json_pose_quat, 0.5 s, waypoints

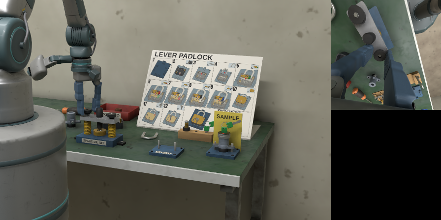R 477 138 103, -1 -1 -100, -85 52 0, 33. Base. Camera -743 -943 518, 82 51 -25, 53 -85 1
{"arm": {"position": [0.477, 0.138, 0.103], "rotation": [0.005, 0.490, -0.872, 0.003], "gripper": 0.033}, "base": [0.000, 0.000, 0.000]}

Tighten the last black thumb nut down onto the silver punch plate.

{"arm": {"position": [0.474, 0.134, 0.103], "rotation": [0.000, 0.647, -0.762, 0.001], "gripper": 0.035}}
